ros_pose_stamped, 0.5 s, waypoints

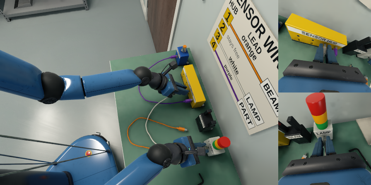R 643 -117 59, 81 -11 -58, -13 -99 0, 14. L 686 131 58, 77 -27 -58, -16 -96 24, 14. Base. Camera 394 -128 777, 13 40 -91, 94 -35 -2
right_pose: {position: {x: 0.6429, y: -0.1167, z: 0.0589}, orientation: {x: 0.887, y: -0.057, z: 0.457, w: 0.031}}
right_gripper: {position: 0.0143}
left_pose: {position: {x: 0.6856, y: 0.1312, z: 0.0577}, orientation: {x: 0.887, y: -0.018, z: 0.437, w: 0.145}}
left_gripper: {position: 0.0143}
base: {forward: 0.0000, left: 0.0000, turn_left: 0.000}

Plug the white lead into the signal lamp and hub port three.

right_pose: {position: {x: 0.6599, y: -0.1186, z: 0.0596}, orientation: {x: 0.885, y: -0.057, z: 0.461, w: 0.031}}
right_gripper: {position: 0.0003}
left_pose: {position: {x: 0.7026, y: 0.1292, z: 0.0584}, orientation: {x: 0.886, y: -0.018, z: 0.440, w: 0.145}}
left_gripper: {position: 0.0003}
